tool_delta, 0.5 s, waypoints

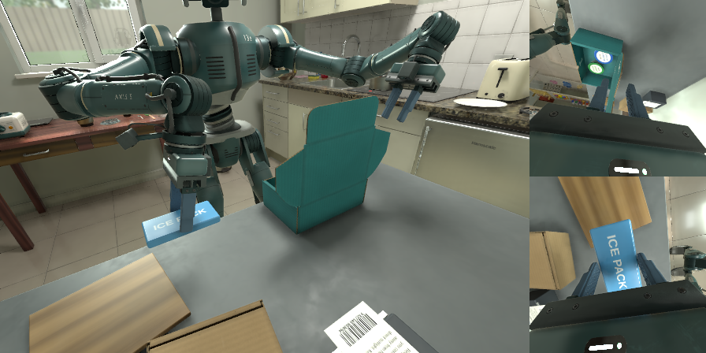R -165 263 356, -19 96 -20, -53 7 85, 67. L 318 161 605, -43 87 -25, 53 2 -85, 32. Base. Camera 1203, -2 47 88, 100 4 0

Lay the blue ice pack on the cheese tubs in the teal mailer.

R369540461499500501493 L500500500500500500500 B500500500
